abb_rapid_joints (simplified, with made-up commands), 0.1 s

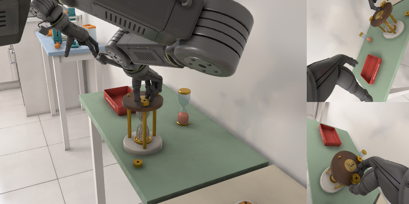R joints 59 52 -98 129 17 -69 81, 408 -126 175, 0 0 -100, 98 21 0, 35, tips 12 15 105, 20 63 105, 6 63 105, -8 34 56, -18 33 50. L joints 62 69 -91 133 27 -54 36, 431 210 229, 20 24 -95, -77 64 0, 81, tips 13 11 103, 20 -89 104, 5 -89 105, -8 -34 56, -18 -32 50. Torso joints 931. Base. Camera -127 -685 533, 65 63 -42, 70 -71 1
T_ROB_R: MoveAbsJ [59.0,52.0,-97.6,128.7,16.8,-68.6,80.9], v10, fine, tool0;
T_ROB_R: g_MoveTo 35.2;
T_ROB_R: Set_thumb [12.5,15.4,104.5];
T_ROB_R: Set_index [20.3,63.2,105.3];
T_ROB_R: Set_middle [5.6,63.4,105.2];
T_ROB_R: Set_ring [-8.4,33.5,55.7];
T_ROB_R: Set_little [-17.7,32.6,50.3];
T_ROB_L: MoveAbsJ [62.3,69.2,-90.8,132.6,26.9,-54.3,36.4], v10, fine, tool0;
T_ROB_L: g_MoveTo 80.6;
T_ROB_L: Set_thumb [12.7,10.6,103.2];
T_ROB_L: Set_index [19.7,-89.0,104.3];
T_ROB_L: Set_middle [5.3,-89.5,105.3];
T_ROB_L: Set_ring [-8.3,-33.5,55.9];
T_ROB_L: Set_little [-17.5,-32.4,50.4];
Set_torso [930.5];
Set_base [0.0,0.0,0.0];

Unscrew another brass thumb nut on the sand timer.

T_ROB_R: MoveAbsJ [58.9,51.9,-97.7,128.5,16.7,-68.4,80.8], v10, fine, tool0;
T_ROB_R: g_MoveTo 35.1;
T_ROB_R: Set_thumb [12.6,15.4,104.5];
T_ROB_R: Set_index [20.2,62.3,105.3];
T_ROB_R: Set_middle [5.5,62.7,105.1];
T_ROB_R: Set_ring [-8.4,33.5,55.6];
T_ROB_R: Set_little [-17.3,32.5,50.3];
T_ROB_L: Set_thumb [12.6,10.3,103.3];
T_ROB_L: Set_index [19.2,-89.0,104.3];
T_ROB_L: Set_middle [4.9,-89.5,105.3];
T_ROB_L: Set_ring [-8.3,-34.2,55.3];
T_ROB_L: Set_little [-17.3,-32.5,50.3];
Set_base [0.1,0.0,0.0];
